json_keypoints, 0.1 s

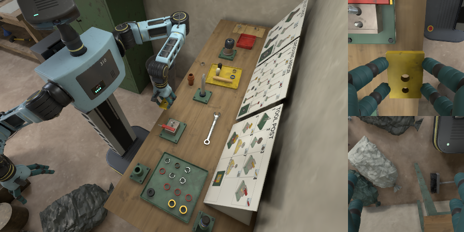R 122 -481 1017, 0 0 -100, 0 100 0, 112, tips 19 -66 131, 19 66 131, -19 66 131, -19 -66 131. L 340 129 984, 0 0 -100, -100 -9 0, 38, tips 19 26 131, 19 -28 131, -19 -28 131, -19 27 131. Base. Camera 752 -323 1741, -36 44 -83, 85 53 -9
{"right": {"points": [122.6, -481.3, 1137.4, 122.4, -547.1, 1017.4, 122.4, -415.4, 1017.5], "thumb": [18.6, -66.0, 131.1], "index": [18.6, 65.9, 131.1], "middle": [-18.6, 65.9, 131.1], "ring": [-18.6, -65.9, 131.1]}, "left": {"points": [340.8, 128.4, 1103.8, 311.4, 126.1, 983.9, 369.2, 131.5, 983.7], "thumb": [18.5, 26.1, 130.6], "index": [18.6, -28.2, 130.8], "middle": [-18.6, -27.8, 130.8], "ring": [-18.6, 26.6, 130.7]}, "base": [0.0, 0.0, 0.000]}

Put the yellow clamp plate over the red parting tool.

{"right": {"points": [123.2, -481.9, 1137.0, 123.0, -547.6, 1017.0, 122.9, -415.9, 1017.1], "thumb": [18.6, -65.8, 131.2], "index": [18.6, 65.7, 131.2], "middle": [-18.6, 65.7, 131.2], "ring": [-18.6, -65.7, 131.2]}, "left": {"points": [385.0, 108.7, 1100.5, 363.3, 107.0, 980.5, 406.4, 111.0, 980.4], "thumb": [18.5, 10.1, 126.0], "index": [18.6, -3.5, 123.1], "middle": [-18.6, -4.2, 123.9], "ring": [-18.6, 3.7, 123.1]}}
